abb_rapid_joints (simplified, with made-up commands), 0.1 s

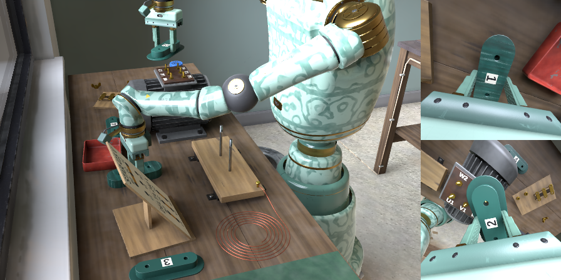R joints 123 58 -111 116 132 -101 36, 440 -273 266, 0 0 -100, 77 -64 0, 46. L joints 68 -4 -57 36 75 -99 -107, 601 57 24, 0 0 -100, 17 -99 1, 58. Torso joints 294. Base. Camera 703 1112 716, -25 -83 -49, -96 29 0
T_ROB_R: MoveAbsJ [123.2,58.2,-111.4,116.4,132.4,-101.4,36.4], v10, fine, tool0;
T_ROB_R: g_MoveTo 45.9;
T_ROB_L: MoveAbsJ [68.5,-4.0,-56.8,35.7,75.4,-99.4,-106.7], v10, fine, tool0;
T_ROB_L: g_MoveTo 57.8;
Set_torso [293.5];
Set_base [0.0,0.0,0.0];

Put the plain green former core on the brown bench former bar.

T_ROB_R: MoveAbsJ [123.3,58.2,-111.4,116.5,132.5,-101.4,36.5], v10, fine, tool0;
T_ROB_R: g_MoveTo 35.7;
T_ROB_L: MoveAbsJ [68.3,-2.0,-55.7,41.7,77.6,-104.9,-101.7], v300, fine, tool0;
T_ROB_L: g_MoveTo 47.5;
Set_base [0.0,-0.1,0.0];
